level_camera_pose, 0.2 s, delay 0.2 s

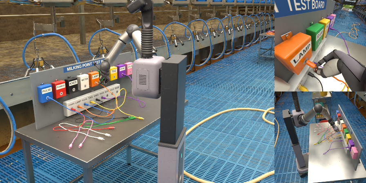R -269 528 1898, -58 79 21, 57 21 80, 0, tips 13 30 104, 14 46 106, 6 36 58, -8 34 52. Base. Camera 1530, 0 30 95, 100 0 0
R433632725442579521557521580000t500500500i500500500m500500500r500500500 B500500500

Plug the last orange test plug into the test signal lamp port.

R432631725442579521557521580000t502521492i504478490m500500496r500501498
